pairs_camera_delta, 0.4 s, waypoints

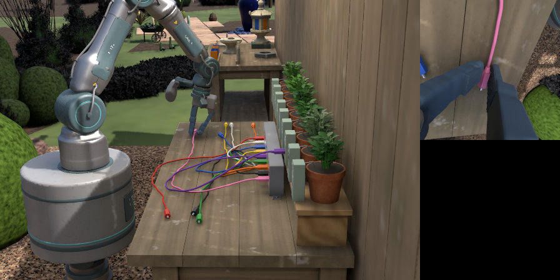R -61 -31 1964, -19 92 33, -98 -22 4, 12. Base. Camera 610, -3 -95 -31

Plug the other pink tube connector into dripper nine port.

position x=+8 y=-58 z=-63 rotation rx=+0.5 ry=+20.2 rz=+6.7 grip=-12 | base forward=+0 left=+0 turn_left=+0.0
